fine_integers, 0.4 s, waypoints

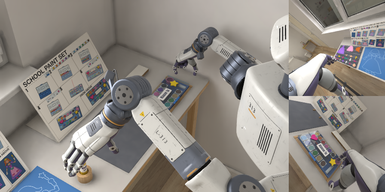R 43 -636 108, -9 6 -99, 80 -58 -11, 47, tips 15 5 123, 15 90 124, 7 44 75, -10 40 66, -21 39 60. L 625 -9 518, 0 0 -100, -100 0 0, 96, tips 15 12 123, 21 -106 124, 4 -106 125, -13 -107 122, -28 -104 102. Base. Camera 723 608 1310, -26 -67 -69, -93 37 -1
4284,-63577,10792,-27124,-13836,857,4722,1479,470,12254,1450,9031,12401,653,4353,7456,-991,3993,6609,-2145,3885,5978,62517,-950,51768,22229,-22191,-14,9600,1509,1198,12309,2108,-10566,12423,400,-10620,12530,-1252,-10689,12155,-2813,-10438,10221,0,0,0

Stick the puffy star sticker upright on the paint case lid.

2340,-60975,15788,-27968,-14264,11,4700,1469,437,12291,1441,8964,12407,655,4355,7421,-993,3997,6624,-2102,3893,5920,62497,-997,51832,22229,-22197,-9,9600,1509,1198,12309,2108,-10566,12423,400,-10620,12530,-1252,-10689,12155,-2813,-10438,10221,-2,-2,-1
